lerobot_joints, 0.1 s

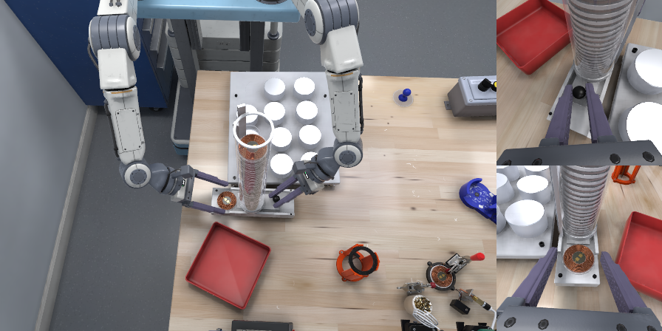R joints -6 76 59 67 59 55, 845 71 55, 4 79 -61, 100 -5 0, 67. L joints 21 68 74 61 54 50, 845 217 54, 30 -64 -71, -90 -43 0, 19. Torso joints 821. Camera 1131 155 992, -38 -2 -93, -4 100 0
{"right_j1.pos": -6.5, "right_j2.pos": 76.4, "right_j3.pos": 58.6, "right_j4.pos": 66.6, "right_j5.pos": 58.6, "right_j6.pos": 54.7, "right_grip.pos": 84, "left_j1.pos": 20.8, "left_j2.pos": 67.6, "left_j3.pos": 74.2, "left_j4.pos": 60.9, "left_j5.pos": 53.7, "left_j6.pos": 49.6, "left_grip.pos": 24, "t1.pos": 821.1}

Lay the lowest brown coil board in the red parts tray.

{"right_j1.pos": -7.1, "right_j2.pos": 79.0, "right_j3.pos": 55.9, "right_j4.pos": 67.0, "right_j5.pos": 58.1, "right_j6.pos": 54.9, "right_grip.pos": 84, "left_j1.pos": 20.5, "left_j2.pos": 67.8, "left_j3.pos": 74.0, "left_j4.pos": 61.2, "left_j5.pos": 54.0, "left_j6.pos": 49.6, "left_grip.pos": 0, "t1.pos": 821.1}
